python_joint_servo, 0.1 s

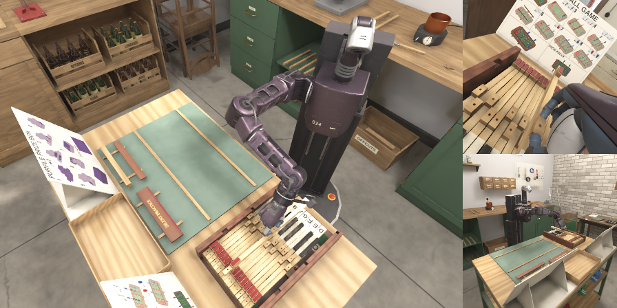R joints 104 21 -111 96 62 -73 109, 577 -30 110, 6 13 -99, 91 -41 0, 11, tips 14 22 91, 15 55 92, 6 38 54, -9 35 49, -18 35 44. Torso joints 562. Base. Camera 967 8 967, -56 -27 -78, -44 90 0
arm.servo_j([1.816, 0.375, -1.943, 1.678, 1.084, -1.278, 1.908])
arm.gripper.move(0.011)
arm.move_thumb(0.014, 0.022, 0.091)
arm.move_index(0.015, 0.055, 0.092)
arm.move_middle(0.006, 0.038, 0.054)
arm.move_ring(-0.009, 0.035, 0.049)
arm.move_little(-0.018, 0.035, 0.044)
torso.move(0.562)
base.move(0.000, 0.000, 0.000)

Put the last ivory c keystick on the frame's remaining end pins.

arm.servo_j([1.768, 0.204, -1.902, 1.451, 1.111, -1.275, 1.851])
arm.gripper.move(0.000)
arm.move_thumb(0.014, 0.025, 0.089)
arm.move_index(0.016, 0.049, 0.089)
arm.move_ring(-0.009, 0.035, 0.048)
